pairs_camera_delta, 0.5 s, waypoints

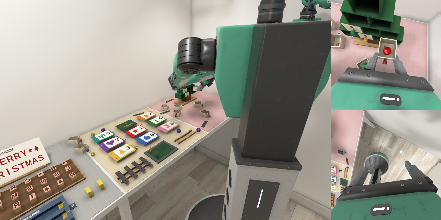R 726 -358 937, 5 90 43, 98 4 -20, 110. L 287 -174 1432, -39 54 75, 72 -33 61, 47. Base. Camera 1366, -6 -90 -43

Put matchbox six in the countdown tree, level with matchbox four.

R: position x=+0 y=+0 z=+0 | L: position x=-8 y=-2 z=+8 rotation rx=-0.9 ry=+0.5 rz=-0.1 grip=-3 | base forward=+0 left=+0 turn_left=+0.0
